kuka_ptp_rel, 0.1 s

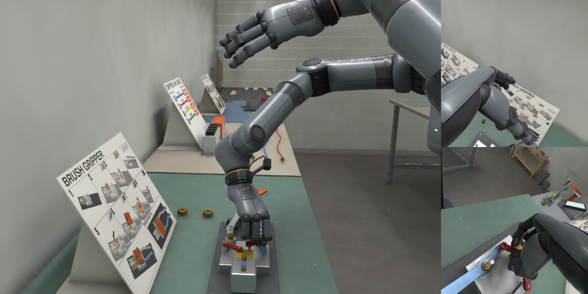R joints 74 49 -88 91 122 -51 -69, 522 -53 63, -1 -1 -100, -31 95 -1, 0, tips 17 34 107, 25 54 109, 6 44 66, -13 42 58. L joints 77 57 -33 119 -127 89 -54, 540 2 500, 49 -68 -55, -80 -60 4, 96, tips 17 13 122, 29 -106 123, 6 -107 125, -18 -107 121. Torso joints 683. Base. Camera 599 853 505, 0 -97 -23, -100 0 0

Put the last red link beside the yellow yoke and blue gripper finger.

R: PTP_REL {A1 0.32, A2 -0.60, A3 -0.49, A4 -0.89, A5 0.84, A6 -0.47, A7 -0.96}
R: GRIP(0.4)
L: PTP_REL {A1 -0.23, A2 0.06, A3 -0.08, A4 0.24, A5 -0.16, A6 -0.12, A7 0.15}
SET_torso({t1 2.0})
